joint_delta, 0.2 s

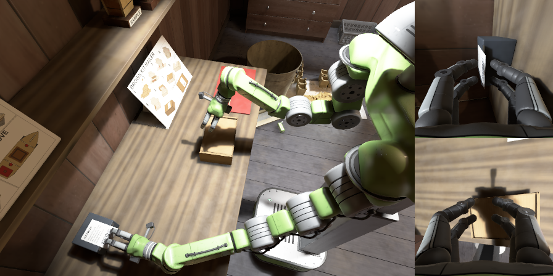R joints -9 -19 93 52 56 -131 151, 549 -86 188, 34 20 -92, 2 -98 -20, 30, tips 18 -23 147, 18 23 147, -18 23 147, -18 -23 147. L joints 29 27 8 53 84 -37 -68, 772 432 77, 98 -4 -18, -18 1 -98, 22, tips 19 19 147, 18 -19 146, -18 -19 147, -18 19 146. Torso joints 682. Base. Camera 360 509 996, 18 -54 -83, -96 -27 -3

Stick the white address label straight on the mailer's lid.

R500501500499500500500501t500500500i500500500m500500500r500500500 L500500497501509501493499t500499500i500501500m500501500r500499500 B500500500
